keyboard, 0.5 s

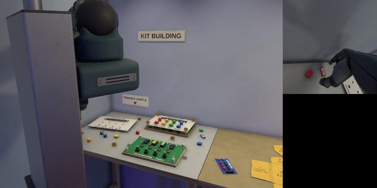R -354 485 1179, -2 100 -1, -35 0 94, 36, tips 15 12 125, 15 82 125, 6 44 75. Base. Camera 550, 0 26 97, 100 1 0

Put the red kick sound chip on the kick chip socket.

> a6 f45 s19 i1 q3 l1 z6
